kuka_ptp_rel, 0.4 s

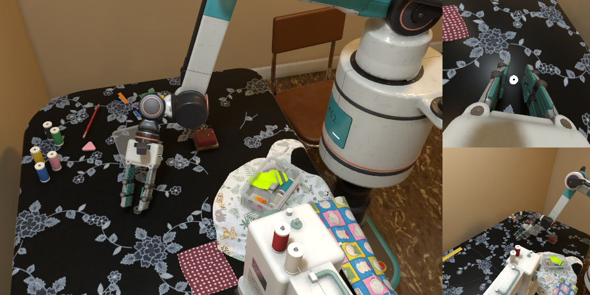R joints 10 77 163 44 76 104, 729 53 45, 35 63 -70, 87 -49 0, 35. Torso joints 253. Camera 706 794 942, -20 -69 -70, -96 26 1

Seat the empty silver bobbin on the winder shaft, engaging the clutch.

PTP_REL {A1 -0.33, A2 1.39, A3 0.24, A4 -0.06, A5 -0.23, A6 0.23}
